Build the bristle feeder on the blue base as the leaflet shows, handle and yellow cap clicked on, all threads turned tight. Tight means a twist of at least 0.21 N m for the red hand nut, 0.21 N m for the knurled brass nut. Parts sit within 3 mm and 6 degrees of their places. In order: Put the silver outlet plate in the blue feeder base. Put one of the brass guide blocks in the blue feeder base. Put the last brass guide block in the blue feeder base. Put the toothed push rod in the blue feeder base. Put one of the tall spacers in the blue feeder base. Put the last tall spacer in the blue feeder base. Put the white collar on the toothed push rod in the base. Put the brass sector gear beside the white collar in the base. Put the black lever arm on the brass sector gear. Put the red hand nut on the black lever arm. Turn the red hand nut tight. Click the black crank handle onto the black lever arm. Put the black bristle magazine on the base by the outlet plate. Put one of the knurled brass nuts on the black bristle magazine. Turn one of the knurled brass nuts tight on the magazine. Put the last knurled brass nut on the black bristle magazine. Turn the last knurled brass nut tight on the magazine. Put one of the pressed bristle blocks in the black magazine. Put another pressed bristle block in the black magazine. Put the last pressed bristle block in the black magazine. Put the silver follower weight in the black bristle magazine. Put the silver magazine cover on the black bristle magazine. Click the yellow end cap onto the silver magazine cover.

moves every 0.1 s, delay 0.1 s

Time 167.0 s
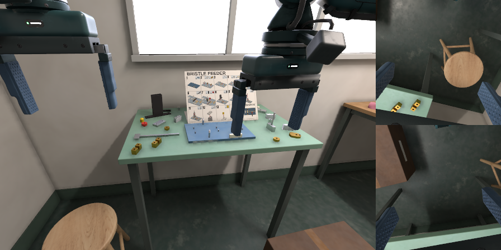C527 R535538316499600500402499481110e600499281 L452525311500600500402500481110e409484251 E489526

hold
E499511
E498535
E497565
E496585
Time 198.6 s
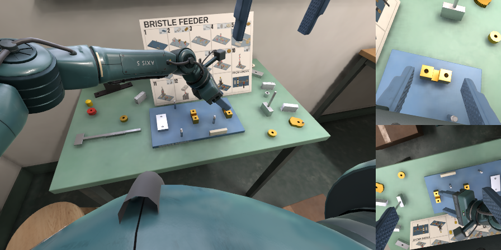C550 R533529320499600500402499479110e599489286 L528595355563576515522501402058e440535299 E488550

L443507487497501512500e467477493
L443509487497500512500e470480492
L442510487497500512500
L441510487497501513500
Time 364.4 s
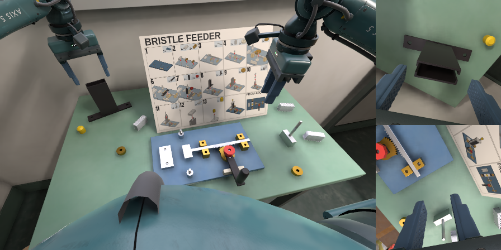C550 R552573334497600499510501599032e614542296 L422577361499600500414499448081e404529289 E488550

hold
hold
L501509500
L501518500
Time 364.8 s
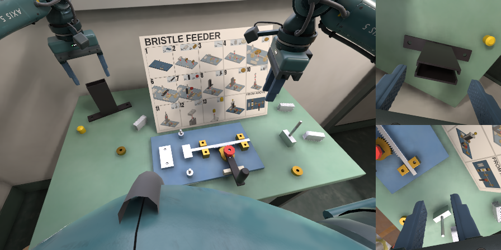C550 R552573335499600499513501599032e613542296 L422577361499600500414499448081e404529289 E488550

L501524500
L500523500
L500517500
L500510500
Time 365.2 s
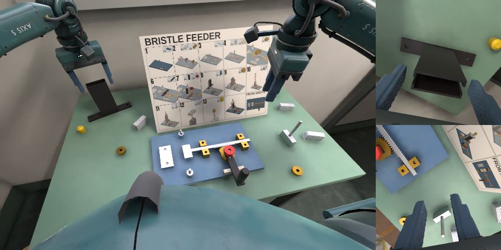C550 R552573335499600499513501599032e613542296 L423586361499600500414499448081e403533289 E488550

hold
hold
L500500500500500500460
L500500500500500500460
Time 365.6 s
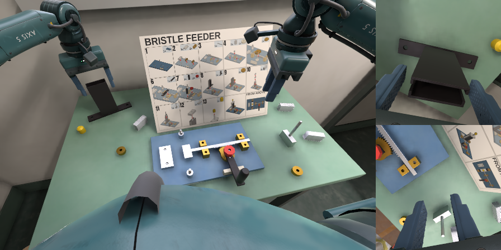C550 R552573335499600499513501599032e613542296 L423588361499600500414499448081e403535289 E488550

L500500500500500500460
L500500500500500500460
L500500500500500500490
L500500500500500500490
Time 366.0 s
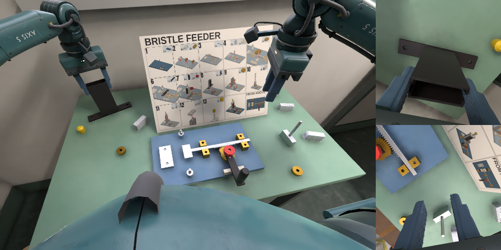C550 R552573335499600499513501599032e613542296 L423588361499600500414499448061e403535289 E488550

L500498500500500500490
L500491500
L501483497500499500500
L506478489501494500500
L511479478500488500500
L514482471500483499500
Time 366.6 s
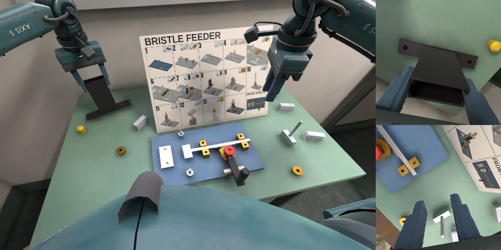C550 R552573335499600499513501599032e613542296 L423583359499600500416499445061e402532287 E488550

L516483469500482499500
L516485468500481499500
L517485468500481500500
L519485468500481500500e489490489
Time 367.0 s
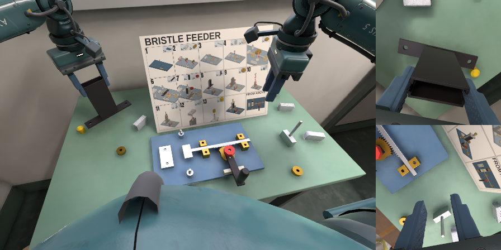C550 R552573335499600499513501599032e613542296 L430578347500600500432500426061e394529282 E488550

L522484469500482500500e493490492
L527484470500481500500e497489495
L532484472499481499500e502489499
L539485475499482499500e509488505
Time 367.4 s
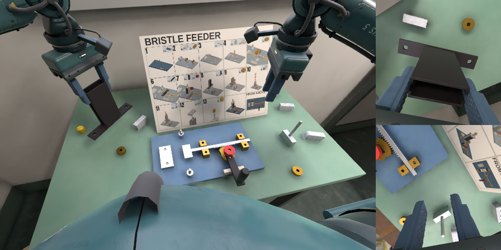C550 R552573335499600499513501599032e613542296 L439572334499600501455500411061e390526278 E488550

L545485477500483500500e517486511
L549485480500483500500
L550485482500484500500
R500500500 L550486484500485500500
